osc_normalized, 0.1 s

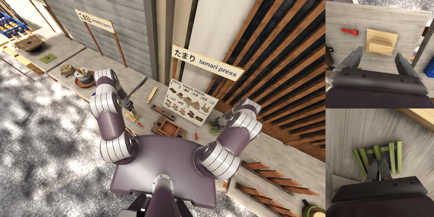R 394 -425 24, 0 0 -100, -99 -14 0, 11. L 416 351 106, 0 -1 -100, 52 86 0, 94. Base. Camera 9 8 968, 48 6 -88, 13 -99 0

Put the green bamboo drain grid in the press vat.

[-0.058, 0.051, 0.091, -0.001, -0.001, 0.051, 1.00, 0.000, 0.000, 0.000, 0.000, 0.000, 0.000, -0.99, 0.000, 0.000, 0.000]
